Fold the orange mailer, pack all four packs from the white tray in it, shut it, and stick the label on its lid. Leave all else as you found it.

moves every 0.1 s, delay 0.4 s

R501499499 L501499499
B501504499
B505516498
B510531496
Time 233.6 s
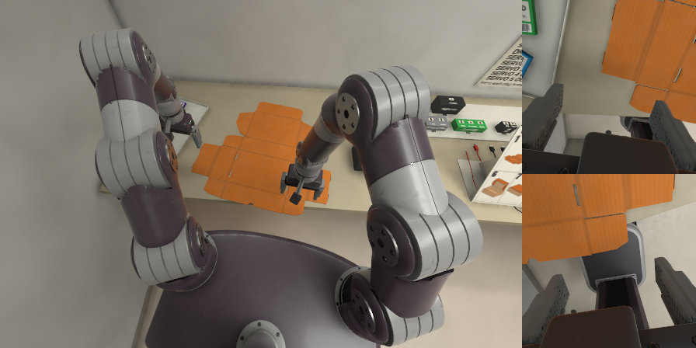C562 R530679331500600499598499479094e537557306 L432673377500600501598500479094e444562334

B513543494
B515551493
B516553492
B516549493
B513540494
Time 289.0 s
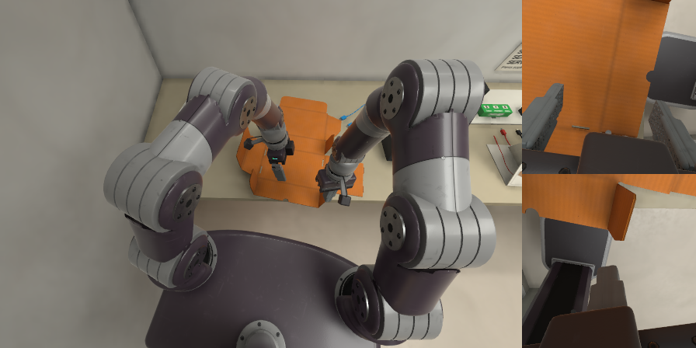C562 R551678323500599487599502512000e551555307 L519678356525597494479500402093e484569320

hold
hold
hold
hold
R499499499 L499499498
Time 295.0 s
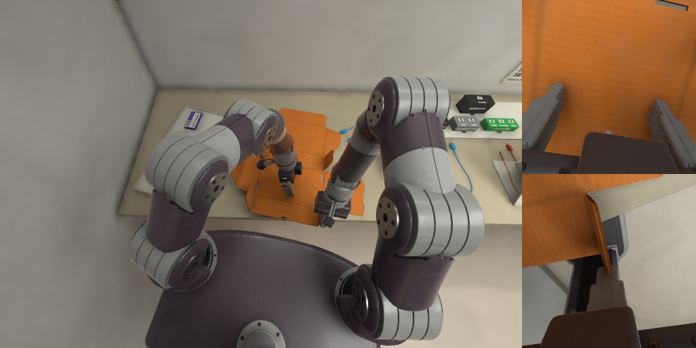C561 R550691310494597476597501478000e553566315 L529704354526597495479501402093e494590326

R505500524
R505502524
R505505524
R504504520
R501492501501500500500
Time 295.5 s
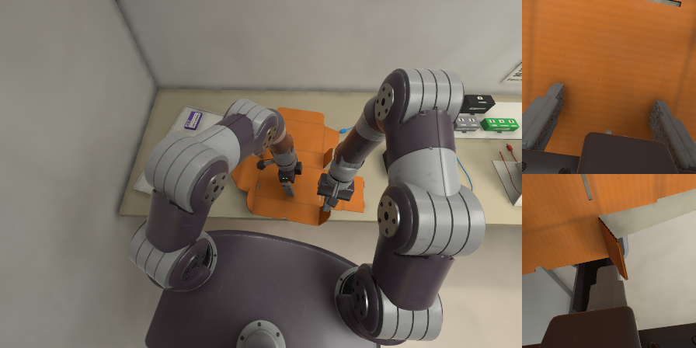C561 R552686322494597476597500478000e554563315 L529704354526597495479501402093e494590325

R501478482502500499500
R515475475506500498500
R534480479510500498500
R546493492508500498500
R549504505504500498500
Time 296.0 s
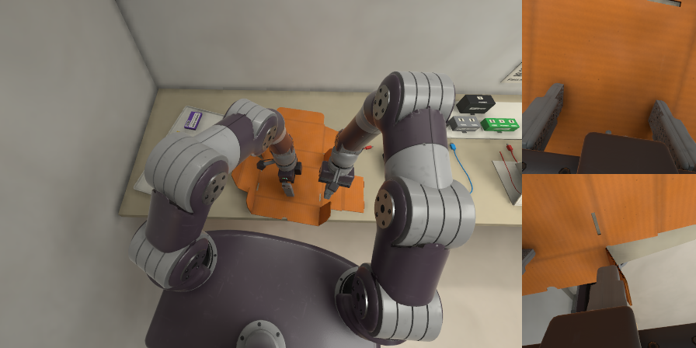C561 R555686331494597476597501478000e556566317 L529704354525597495479501402093e493590325

R550510512502500499500
R551510513503500499500
R551510512503500498500
R547510511503500498500
R530506507
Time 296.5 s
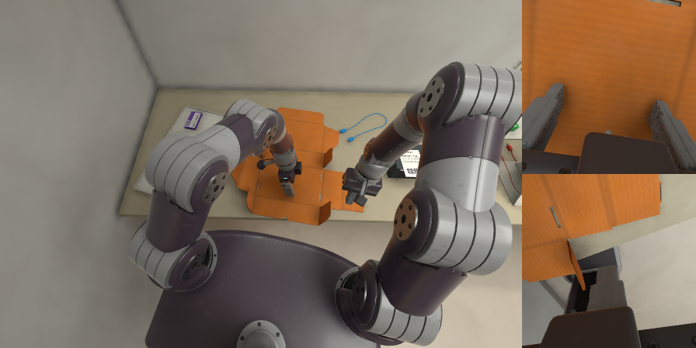C561 R572680325496599488597501477000e566557308 L529704354525597495479501402093e493590326

R511502502
hold
hold
hold
R480498493498499500540
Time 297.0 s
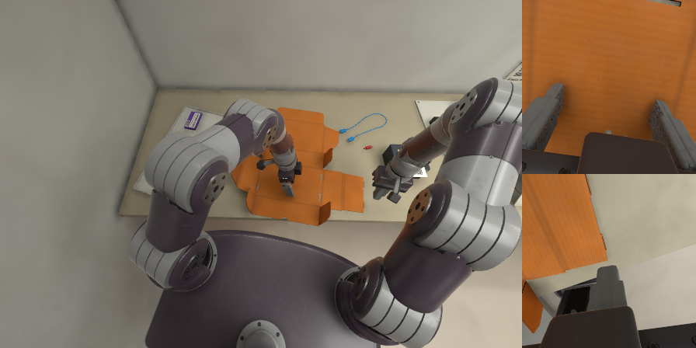C561 R595685330496600493597502477000e581564308 L528704354525597495479501402093e493590325

R460495485497498500500
R452494482496498500500
R452494482496499501500
R452495482496499501500
R452496483496499501500
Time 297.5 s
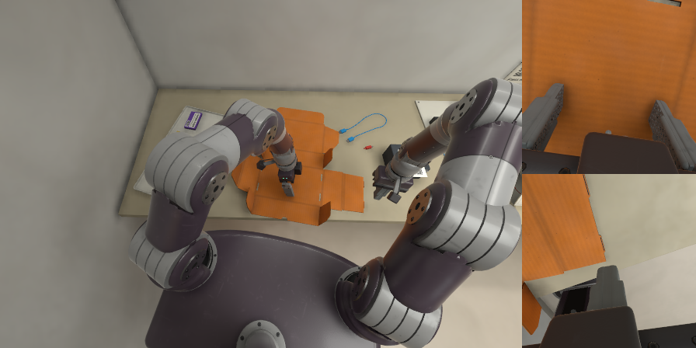C561 R592685329497600492598501478002e579564309 L528704354525597495479501402093e493590325

R453504487497499502500
R457512493498499502500
R472518496
R487520497
R494520497
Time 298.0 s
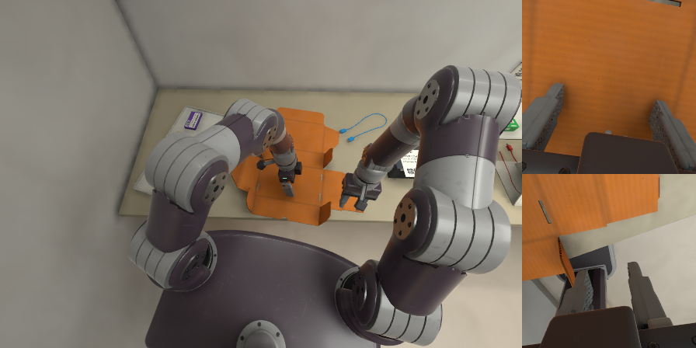C561 R567682320498599485598499481040e563558309 L529704354525597495479501402093e494590326

R495518497
R497511498
hold
hold
hold
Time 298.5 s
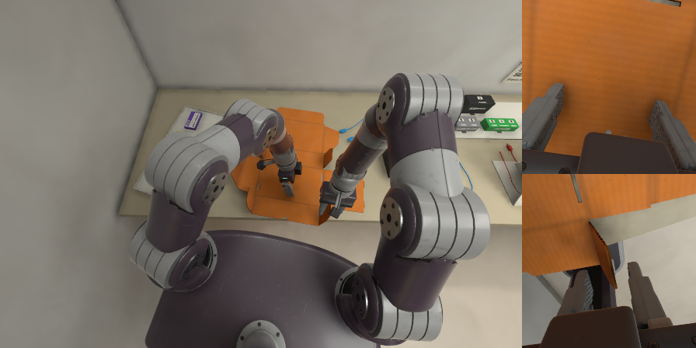C561 R554691318497598483598500482040e555566315 L529704354525597495479501402093e494590325

R498500500500500500460
R495500501
R494499501
R494502501
R496502500
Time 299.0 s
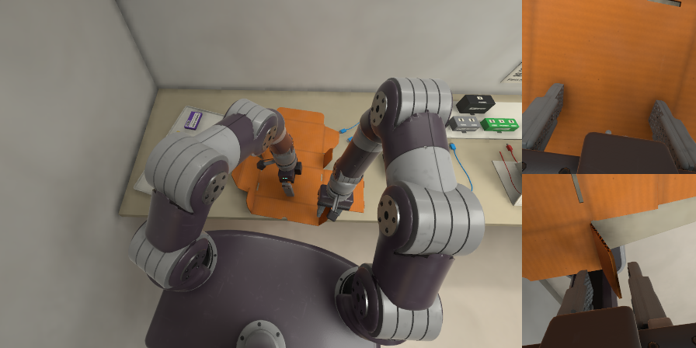C561 R554694317497598483598500482040e555568316 L529704354526597495479501402093e494590325

R496502500
R497502500
hold
hold
hold
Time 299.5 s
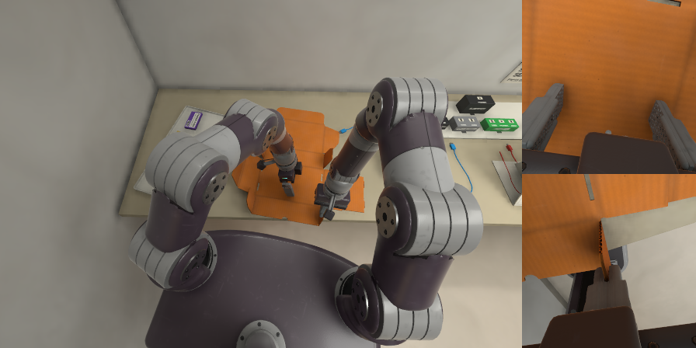C561 R551693318496599483598500482003e553568316 L529704354526597495479501402093e494590326

R501499504499500501500
R502496509497500501500
R503493515497500501500
R504493520499500500500
R503494523500500500500
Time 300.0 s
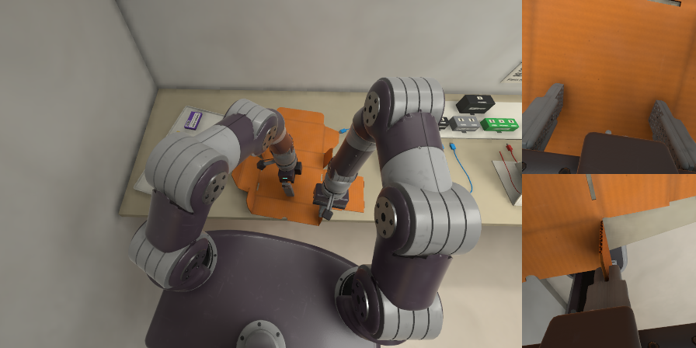C561 R550693318497599483598499482003e551568316 L529704354526597495479501402093e494590326

R503495525500501500500 L499506496
R503497526500502501500
R503500527500502501500
R503505527500502500500
R503510527500503500500
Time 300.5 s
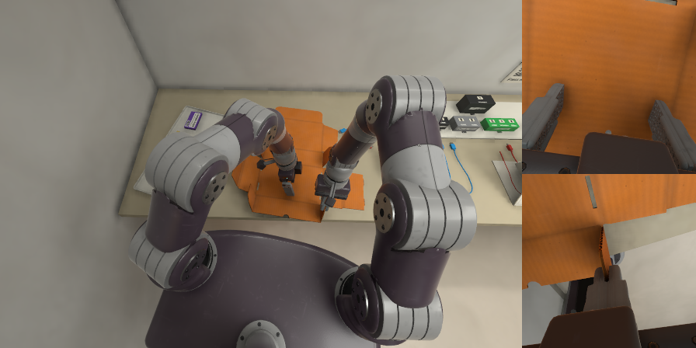C561 R552691324497597475599499483003e553569318 L529704355525597495480501402092e493590325

R503515525501503500500
R502520522501502500500
R501523517500502501500
R501525510
R500522502501502501500
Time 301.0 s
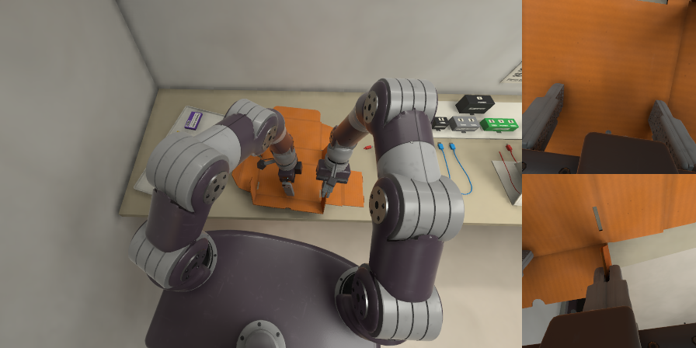C561 R554690336495595468599500484004e555574323 L529704355526597495479501402093e494591326

R498518494501501500500
hold
hold
hold
R499508494500499500506
